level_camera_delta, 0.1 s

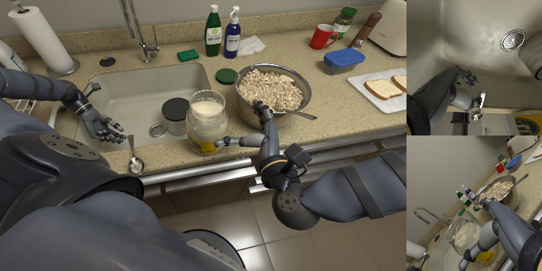R 77 338 281, -74 21 64, 66 0 75, 96, tips 15 -33 109, 21 127 110, 4 128 111, -13 128 107, -30 123 86. L -304 538 383, 90 14 -40, 22 -96 16, 31, tips 15 -24 124, 24 -70 126, 6 -70 126, -10 -40 66, -22 -39 59. Camera 1426, 0 82 57, 100 0 0

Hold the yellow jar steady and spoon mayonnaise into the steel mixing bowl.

R500500500t500500500m500500499r500500500l499500500 L500500500500500501501t500501500i500500500m500500500r500500500l500500499
